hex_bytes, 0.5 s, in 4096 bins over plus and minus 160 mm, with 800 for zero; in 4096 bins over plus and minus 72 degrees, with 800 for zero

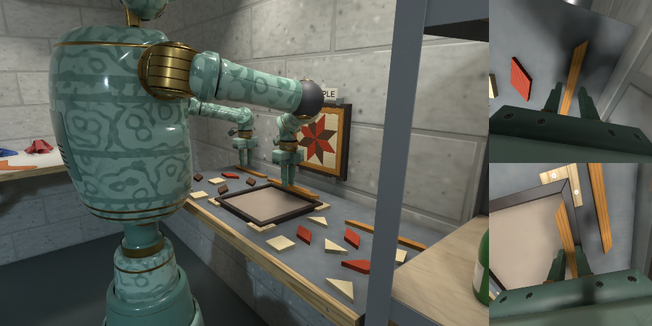R 146 360 1037, 0 100 0, 82 0 57, 19. L -2 374 1357, 0 100 0, 80 0 60, 31. Base. Camera 1275, -1 26 96, 100 2 0

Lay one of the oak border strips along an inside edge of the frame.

8667EC833800800800DAE800800800800800800B80800800800
